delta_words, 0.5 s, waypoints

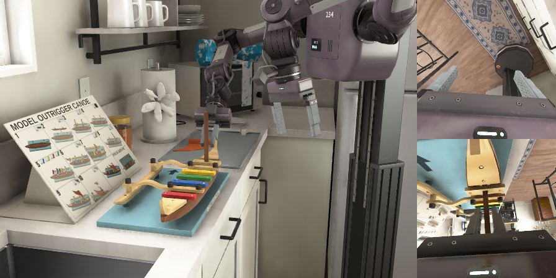R -2 359 1367, -17 64 -75, 97 -1 -24, 19. L 212 254 1084, 21 98 -5, -51 16 84, 110. Base. Camera 487, 0 25 97, 100 0 0

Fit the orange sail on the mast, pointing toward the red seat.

R left 1 up 27 away 82 tipaway 9 cw 13 tipright 3 open 11 L up 1 away 1 tipaway 0 B500500500
